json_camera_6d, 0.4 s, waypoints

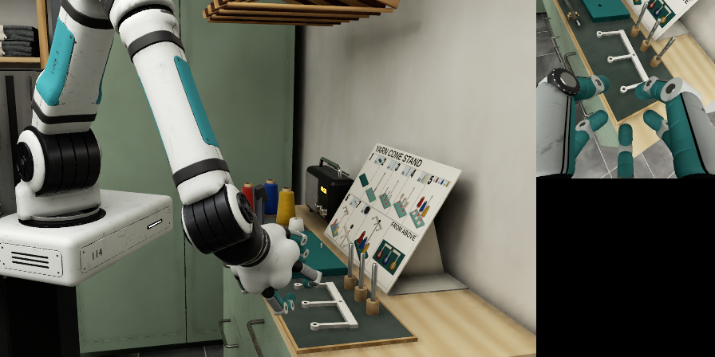R 33 160 843, 37 44 82, 56 60 -58, 52, tips 0 -42 147, 29 -9 147, 18 25 147, -18 25 147, -29 -9 147. Base. Camera 463, 1 -98 -20
{"arm": {"position": [0.033, 0.160, 0.843], "rotation": [0.743, -0.669, 0.021, 0.555, 0.598, -0.578], "gripper": 0.052, "thumb": [0.000, -0.042, 0.147], "index": [0.029, -0.009, 0.147], "middle": [0.018, 0.025, 0.147], "ring": [-0.018, 0.025, 0.147], "little": [-0.029, -0.009, 0.147]}, "base": [0.000, 0.000, 0.000]}

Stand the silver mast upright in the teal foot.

{"arm": {"position": [0.053, 0.151, 0.906], "rotation": [0.814, -0.580, 0.044, 0.509, 0.674, -0.535], "gripper": 0.036, "thumb": [0.000, -0.027, 0.145], "index": [0.021, -0.007, 0.144], "middle": [0.013, 0.017, 0.144], "ring": [-0.013, 0.017, 0.144], "little": [-0.021, -0.007, 0.144]}, "base": [0.000, 0.000, 0.000]}
